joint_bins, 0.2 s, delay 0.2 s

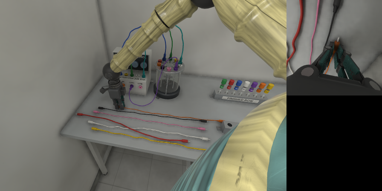R joints 112 -2 39 89 -56 -47 0, 731 112 19, -2 -5 -100, 90 -43 0, 13. Torso joints 662. Base. Camera 134 133 602, 73 -20 -66, -27 -96 -1

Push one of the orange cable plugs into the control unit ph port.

132 129 129 130 130 127 129 1 128 128 128 128
